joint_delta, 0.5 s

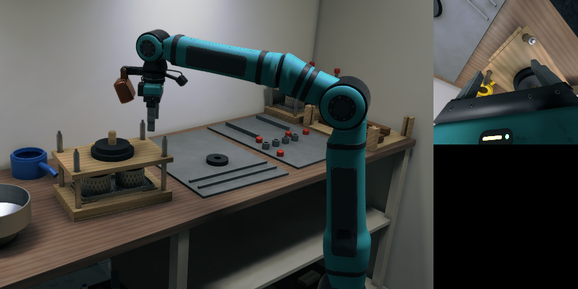R joints -47 2 84 0 93 -20, 484 447 227, 0 0 -100, -92 39 0, 103. Base. Camera -971 903 749, 85 -39 -36, -40 -92 6

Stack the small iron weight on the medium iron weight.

R619456604499439382494 B500500500
